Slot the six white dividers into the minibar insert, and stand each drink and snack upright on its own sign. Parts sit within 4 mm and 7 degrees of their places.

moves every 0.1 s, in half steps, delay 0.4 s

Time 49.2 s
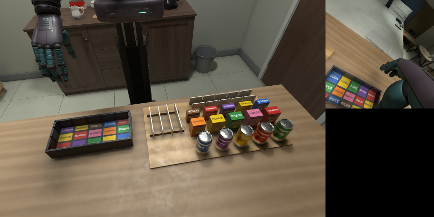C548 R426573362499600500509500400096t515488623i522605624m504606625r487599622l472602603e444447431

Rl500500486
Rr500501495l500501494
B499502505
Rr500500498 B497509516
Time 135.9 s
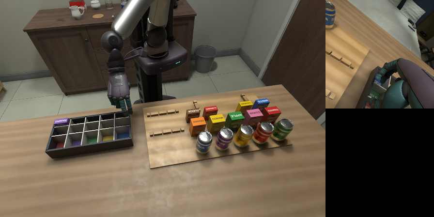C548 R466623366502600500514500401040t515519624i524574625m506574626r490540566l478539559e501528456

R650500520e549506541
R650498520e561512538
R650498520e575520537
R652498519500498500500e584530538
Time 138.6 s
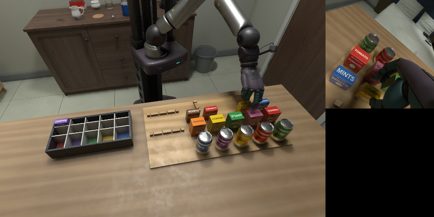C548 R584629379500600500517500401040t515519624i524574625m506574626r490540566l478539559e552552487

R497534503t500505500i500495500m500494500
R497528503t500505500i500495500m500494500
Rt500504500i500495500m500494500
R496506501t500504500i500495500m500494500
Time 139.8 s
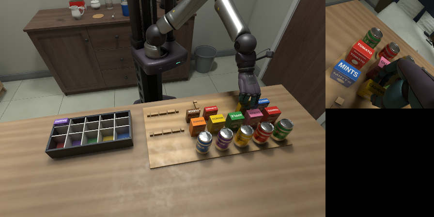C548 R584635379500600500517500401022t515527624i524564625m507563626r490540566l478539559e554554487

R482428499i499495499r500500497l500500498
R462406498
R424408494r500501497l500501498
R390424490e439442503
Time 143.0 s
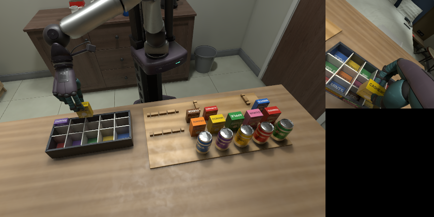C548 R417616362500600501517500402021t515528624i523563626m506563626r490543556l478542551e483540433

hold
hold
hold
hold
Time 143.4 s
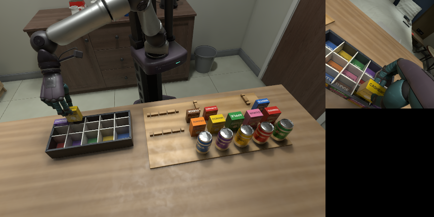C548 R407620362501600500517500402021t515528624i523563626m506563626r490543556l478542551e474545427

hold
R504498505
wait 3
Rt499510497i500495498m500495498
hold
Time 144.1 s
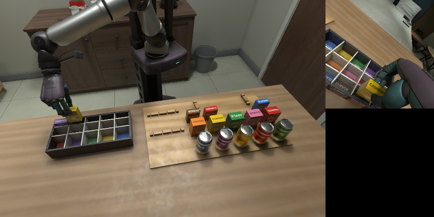C548 R407620362500600500517500402021t515528624i523563626m506563626r490543556l478542551e474546427

hold
R503504501499498498500
R503510501499494498500
R503520501499494498500
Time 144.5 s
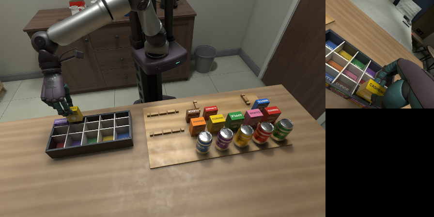C548 R407620362500600500517500402021t514527624i523563625m506563626r490543556l478542551e474545427

R501526502
R501542502t502511498i500497499
R501554502
R501556502
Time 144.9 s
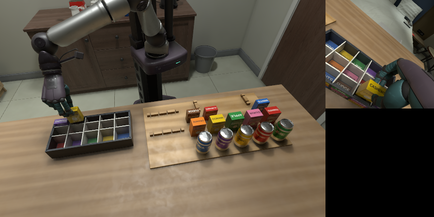C548 R408622362501600500519500402021t514527624i524563625m506563626r490543556l478542551e474546426

R501546502
R501532504
R501520502
R501508502
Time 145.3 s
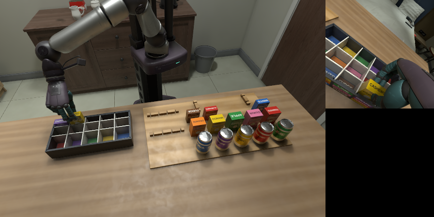C548 R408630361501600500520500402021t515528624i524563625m506563626r490543556l478542551e472548425

hold
hold
Rt500505499i499497499m500497499
R499496503t500501500i500499500m500499500
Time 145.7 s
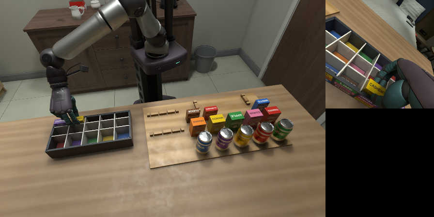C548 R408635361502600500520500402021t515528624i524564625m506563626r490543556l478542551e471550423

R499482503t500498500i500502500m500502500e506500500
R503464503t500496500i500504500m500504500
R525444503t500492500i500510500m500511500r500499502l500499501
R550434506i500508500m500509500r500498504
R588446510t500496499r500497505l501498505
R618466511r500499506l501499504e584448553
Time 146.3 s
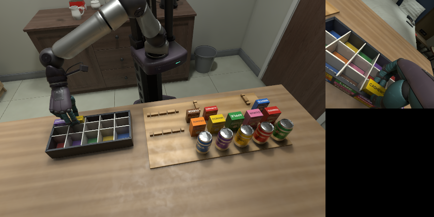C548 R408634361501600500520500402024t515526625i524565625m506565626r490543556l478542551e471550423

R638484512e589450561
R645494513500502500500r500500504l500500502e585454567
R646498515r500500502
R646500515r500500502l500500502
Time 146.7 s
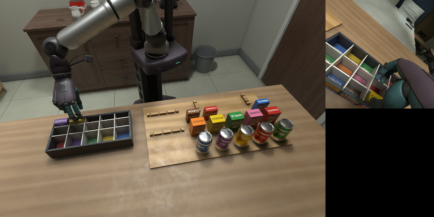C548 R418624362501600500520499402040t515519624i524574625m506574626r490540560l478540554e478544428

R643500514
R645500513l500500502e549472580
R644498511e544476577
R645498513503502501500e538480573
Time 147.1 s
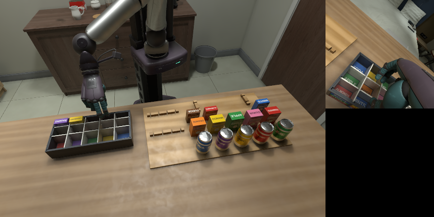C548 R443623364501600499519499402040t515519624i524574625m506574626r490540565l478539557e493535440

R643498512e532484569
R643500514e531490561
R643500512e534496553
R644498511e542500546
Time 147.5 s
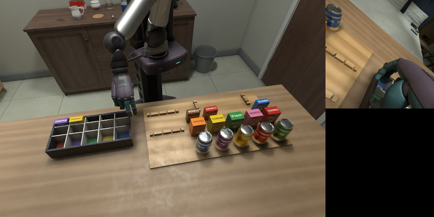C548 R469623365501600499519499402040t515519624i524574625m506574626r490541566l478539559e502530454

R644500511e552506539
R643502512500502500500
R632510512
R614516510
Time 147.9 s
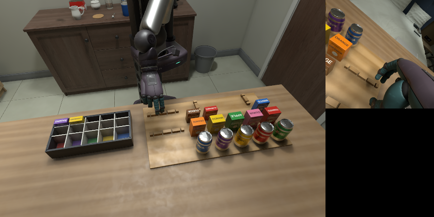C548 R494623367500600500518500402040t515519624i524574625m506574626r490541566l478539559e508527465

R578524507
R545528506
R519520503
R505510502
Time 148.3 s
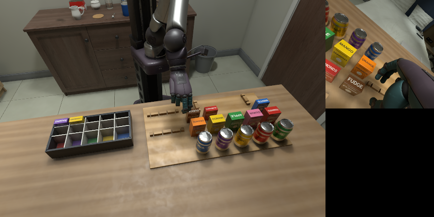C548 R519624368500600500517500401040t515519624i524574625m506574626r490541566l478539559e518529471

hold
hold
hold
hold
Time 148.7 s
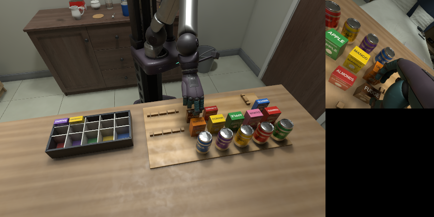C548 R527629369500600500517500401040t515519624i524574625m506574626r490541566l478539559e524532472

hold
R495500498
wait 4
R495514504t500504500i500495500m500494499
R495528509
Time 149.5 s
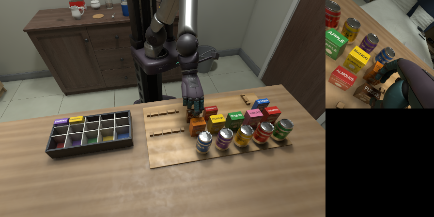C548 R527629369500600500517500401040t515519624i524574625m506574626r490541566l478539559e524532471

R495534509t500504501i500495500m500494500
R498528505t500503501i499495500m500495500
R497516503t500503500i500496500m500495500
R498508501t500505500i500495500m500495500
Rt500505500i500495500m500495500
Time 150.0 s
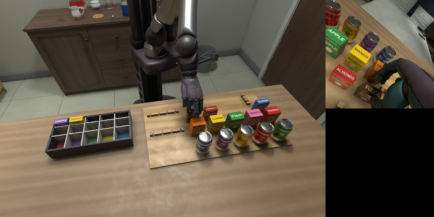C548 R527631369500600500517500401033t515522624i524570625m506570625r490541566l478539559e524532470

Rt500499500i500495500m500499500
Rt500503499i499499499m500498499
Rt500508498i499498499m500497498r500500498l501500499
Rt501513497i499498499m500496498r500500497l501500497
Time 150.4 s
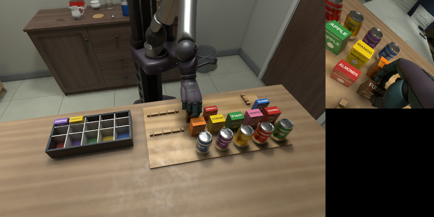C548 R527635370500600500517500401024t515526624i524565625m506564625r490541566l478539559e523532468

R498496501t501511497i500497499
R498482501t501510498i500495499m499495499r500500497l501500497
R496462501m499494498r500500497e507498523
R483436500l500500498e499494535
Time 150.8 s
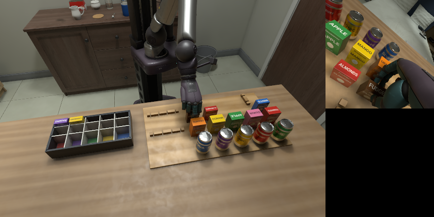C548 R527635370500600500517500401022t515526624i524563625m507563625r490541565l478539559e523532468

R465418499r500500497l500500498
R428420497
R392436494m500495498r500501497l500501498
R367460491
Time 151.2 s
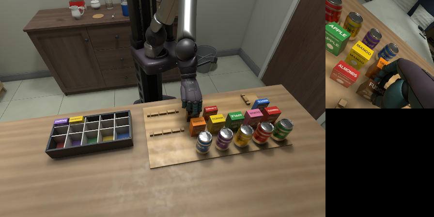C548 R527633370500600500517500401021t515528624i524563625m506563625r490540561l479540555e523532470

R356480491e439482477
R355494493r499501499l500501499e451490468
R355498493e461496462
R355498493e468502452
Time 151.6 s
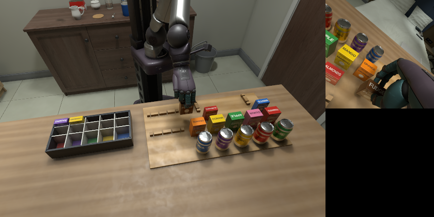C548 R516620369500600500517500401021t515527624i524563625m506563625r490540558l479540553e517529474

R354498491498500501500r500501499l500501499e475506443
R354500491
R354500491
R354500491
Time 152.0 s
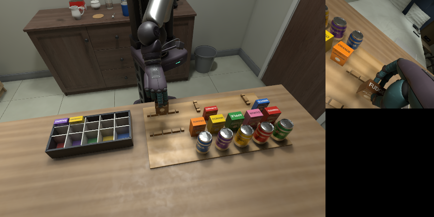C548 R491617368500600500517500401021t515527624i524563625m506563625r490542557l478541552e507526469

R355498493
R355498493e454532413
R355500493e448538413
R366504493
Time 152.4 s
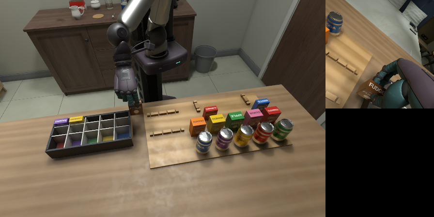C548 R466617366500600500517500401021t515527624i524563625m506563625r490542556l478542551e503528458

R382508495
R415512497
R444516501
R475512501
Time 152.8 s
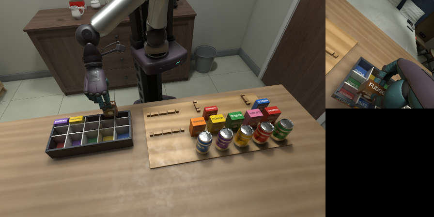C548 R440617365500600500517500402021t515527624i524563625m506563625r490542556l478542551e495533443

hold
hold
hold
hold
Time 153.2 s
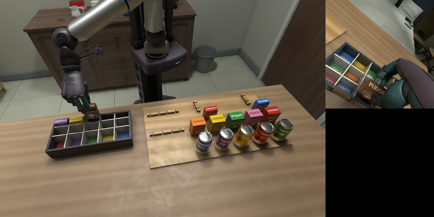C548 R423620364500600500517500402021t515527624i524563625m506563625r490542556l478542551e486538434

hold
hold
R501498504
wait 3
R500504500502498499500
R499510498504496499500
